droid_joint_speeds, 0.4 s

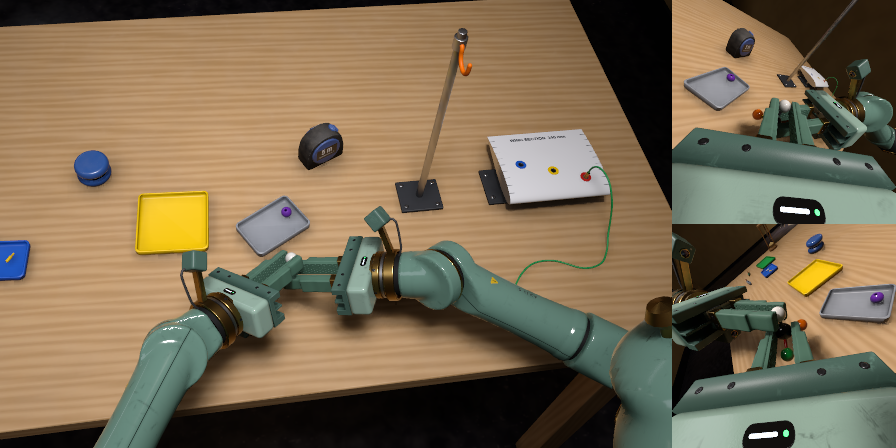R joints 59 -9 -63 71 -131 37 -15, 515 277 72, 23 92 -32, 91 -32 -27, 21. L joints 1 64 -3 115 129 -27 -34, 518 286 99, 70 -68 -22, -58 -71 39, 16. Torso joints 233. Camera 18 312 962, 54 -9 -83, -8 -99 6

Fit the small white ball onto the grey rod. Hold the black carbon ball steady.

[0.00, 0.00, 0.00, 0.00, 0.00, 0.00, 0.00, 1.00, -0.01, 0.00, 0.02, -0.01, 0.02, -0.02, -0.01, 0.72, 0.000]
